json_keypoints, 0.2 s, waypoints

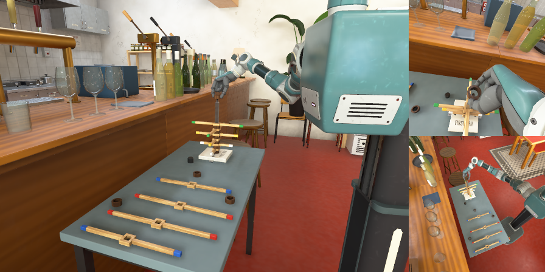R 367 -694 1062, 21 36 -91, 89 -45 3, 19, tips 15 23 124, 16 69 126, 7 45 64, -10 43 57, -22 41 52. Base. Camera 264 592 1215, 13 -95 -28, -99 -13 1
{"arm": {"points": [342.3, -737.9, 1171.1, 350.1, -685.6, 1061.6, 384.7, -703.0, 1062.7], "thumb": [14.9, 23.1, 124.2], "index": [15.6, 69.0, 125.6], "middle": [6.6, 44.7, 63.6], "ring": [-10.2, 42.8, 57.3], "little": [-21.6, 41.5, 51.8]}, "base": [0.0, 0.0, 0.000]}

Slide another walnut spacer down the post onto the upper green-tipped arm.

{"arm": {"points": [341.5, -737.9, 1149.2, 356.7, -688.5, 1040.2, 377.2, -698.9, 1040.8], "thumb": [15.8, 29.6, 123.0], "index": [16.3, 62.4, 124.3], "middle": [6.6, 45.3, 63.5], "ring": [-10.3, 42.8, 57.2], "little": [-21.2, 41.5, 51.9]}, "base": [-0.6, -0.3, 0.000]}
